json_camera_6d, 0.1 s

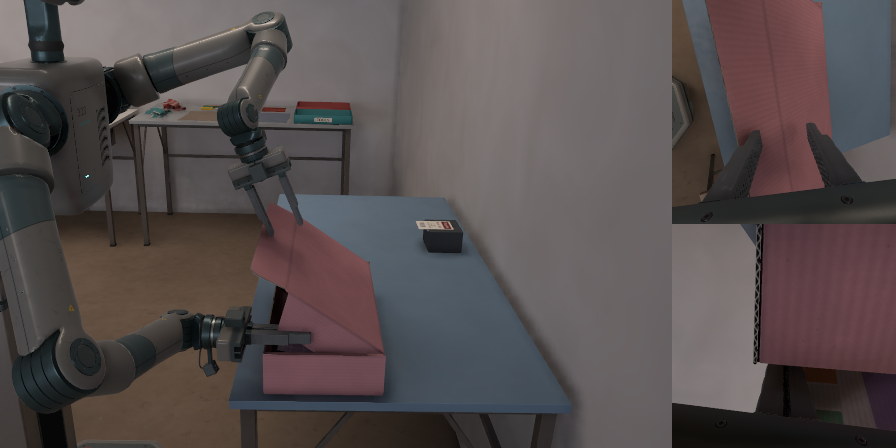R -61 224 1195, 100 4 -3, 4 -42 91, 3. L -116 1 1342, 35 88 33, 94 -34 -10, 59. Base. Camera 752, 3 -94 -34
{"right": {"position": [-0.061, 0.224, 1.195], "rotation": [-0.022, 0.907, 0.420, 0.039, -0.419, 0.907], "gripper": 0.003}, "left": {"position": [-0.116, 0.001, 1.342], "rotation": [-0.020, -0.343, 0.939, 0.936, -0.337, -0.104], "gripper": 0.059}, "base": [0.000, 0.000, 0.000]}

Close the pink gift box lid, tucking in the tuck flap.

{"right": {"position": [-0.060, 0.223, 1.194], "rotation": [-0.028, 0.905, 0.425, 0.044, -0.423, 0.905], "gripper": 0.004}, "left": {"position": [-0.124, 0.015, 1.347], "rotation": [-0.019, -0.346, 0.938, 0.940, -0.325, -0.101], "gripper": 0.060}, "base": [0.000, 0.000, 0.000]}
